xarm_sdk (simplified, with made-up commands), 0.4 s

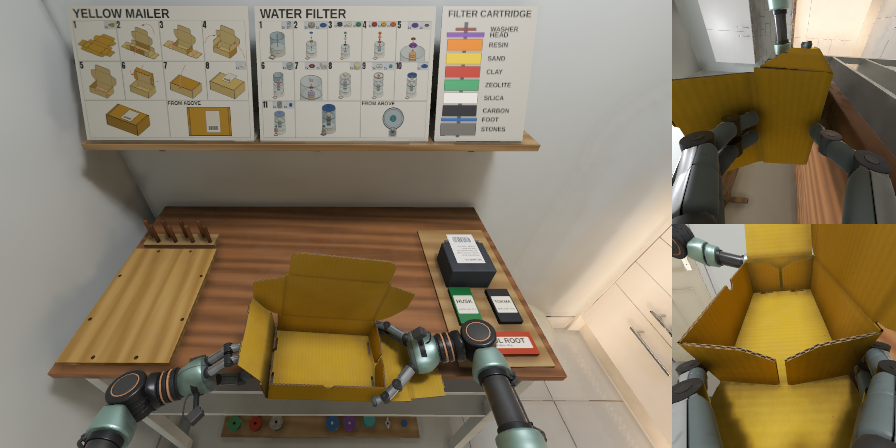R 439 -77 892, -3 96 -27, 100 3 -1, 126, tips 0 -85 139, 12 80 141, -12 80 143. L 412 163 944, 28 -96 2, 0 -2 -100, 55, tips 0 37 145, 12 -36 147, -12 -36 147. Base. Head 0 41. Camera 136 1 1563, 75 0 -66, 0 -100 0
right.set_servo_cartesian([438.9, -77.5, 892.0, -178.1, -74.2, 90.1])
right.set_gripper_position(850)
right.move_thumb(0.0, -84.6, 139.0)
right.move_index(11.5, 79.8, 141.5)
right.move_middle(-11.5, 79.7, 143.0)
left.set_servo_cartesian([412.4, 163.4, 943.6, -89.0, -0.2, -163.6])
left.set_gripper_position(373)
left.move_thumb(0.0, 36.5, 145.1)
left.move_index(11.5, -35.7, 146.9)
left.move_middle(-11.5, -36.1, 146.7)
base.move(0.0, 0.0, 0.0)
head.move(0.0, 41.3)

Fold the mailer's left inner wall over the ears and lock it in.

right.set_servo_cartesian([438.6, -75.4, 891.6, -179.5, -74.0, 91.7])
right.set_gripper_position(848)
right.move_thumb(0.0, -62.6, 148.2)
right.move_index(11.5, 63.9, 148.7)
right.move_middle(-11.5, 58.6, 150.1)
left.set_servo_cartesian([399.9, 181.1, 940.4, -97.4, -0.4, -160.9])
left.set_gripper_position(407)
left.move_thumb(0.0, 38.5, 145.1)
left.move_index(11.5, -40.7, 146.9)
left.move_middle(-11.5, -38.2, 146.7)
base.move(0.1, -0.1, 0.0)
